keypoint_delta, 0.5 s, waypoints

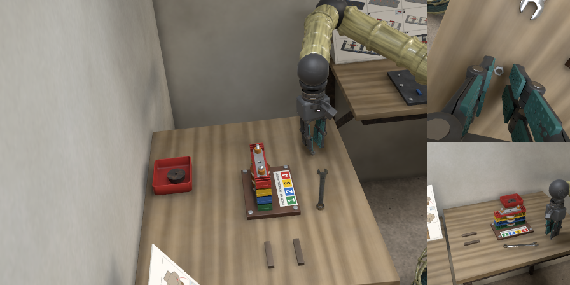R 196 901 1289, 0 100 -1, -96 -1 -29, 23. Camera 951, -6 56 83, 99 11 0

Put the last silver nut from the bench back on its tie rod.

R500532501500500499500500500
